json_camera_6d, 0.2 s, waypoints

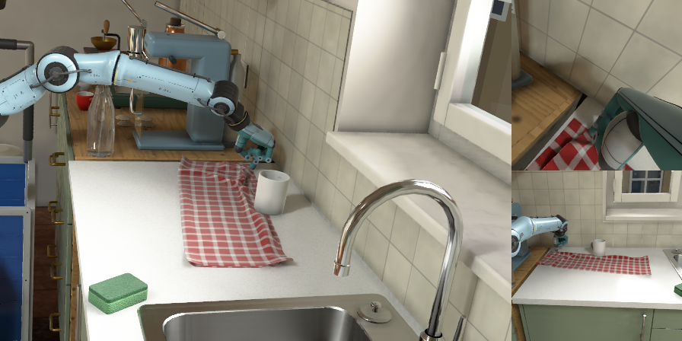R -9 -16 2091, -12 86 49, 92 -9 39, 0, tips 25 53 96, 21 56 148, 8 52 88, -12 48 78, -26 46 71. Camera 711, 11 -93 -34
{"arm": {"position": [-0.009, -0.016, 2.091], "rotation": [-0.378, -0.497, 0.781, 0.918, -0.089, 0.387], "gripper": 0.000, "thumb": [0.025, 0.053, 0.096], "index": [0.021, 0.056, 0.148], "middle": [0.008, 0.052, 0.088], "ring": [-0.012, 0.048, 0.078], "little": [-0.026, 0.046, 0.071]}}

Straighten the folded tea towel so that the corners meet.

{"arm": {"position": [-0.011, -0.018, 2.101], "rotation": [-0.389, -0.512, 0.766, 0.911, -0.087, 0.404], "gripper": 0.000, "thumb": [0.025, 0.053, 0.096], "index": [0.021, 0.058, 0.148], "middle": [0.008, 0.052, 0.088], "ring": [-0.012, 0.048, 0.078], "little": [-0.027, 0.046, 0.071]}}
